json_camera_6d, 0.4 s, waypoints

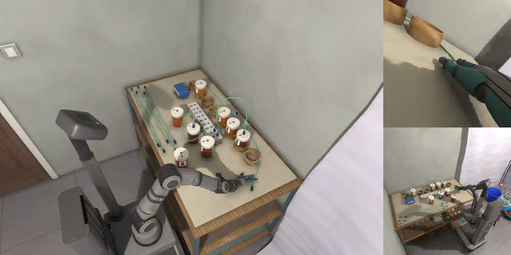R 273 320 1364, 18 39 91, 94 -34 -4, 41, tips 58 74 73, 29 123 78, 5 133 81. Base. Camera 1187, 0 -68 -73
{"arm": {"position": [0.273, 0.320, 1.364], "rotation": [-0.295, -0.857, 0.423, 0.939, -0.341, -0.037], "gripper": 0.041, "thumb": [0.058, 0.074, 0.073], "index": [0.029, 0.123, 0.078], "middle": [0.005, 0.133, 0.081]}, "base": [0.000, 0.000, 0.000]}

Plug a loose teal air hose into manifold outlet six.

{"arm": {"position": [0.224, 0.320, 1.352], "rotation": [-0.177, -0.874, 0.453, 0.978, -0.209, -0.021], "gripper": 0.041, "thumb": [0.059, 0.073, 0.073], "index": [0.029, 0.123, 0.078], "middle": [0.004, 0.130, 0.086]}, "base": [0.000, 0.000, 0.000]}
